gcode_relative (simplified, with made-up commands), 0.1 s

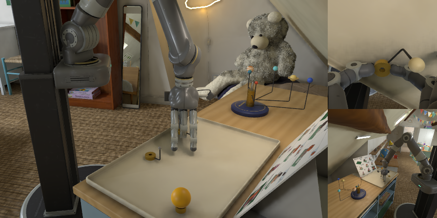R 422 -301 742, 0 -2 -100, -16 -99 2, 27, tips 0 -26 157, 30 113 166, 0 24 159, -30 113 166. Base. Camera 238 -1188 1207, 12 92 -38, 99 -13 0

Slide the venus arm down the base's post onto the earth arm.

G91 G1 X12.4 Y7.5 Z14.5 A0.0 B-0.1 C1.6 S11.9
M100 (index) 0.0 -2.5 1.8
M100 (ring) 0.0 -2.4 1.3
